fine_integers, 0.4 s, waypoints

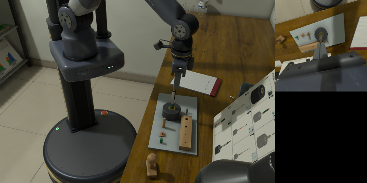R 484 225 166, -1 -1 -100, -78 63 0, 1. Base. Camera 1078 -259 716, -69 38 -61, 47 88 1
48415,22519,16620,13431,-28245,65,71,0,0,0

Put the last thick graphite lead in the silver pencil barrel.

48398,22525,16618,13437,-28258,53,1571,-12,-2,-1
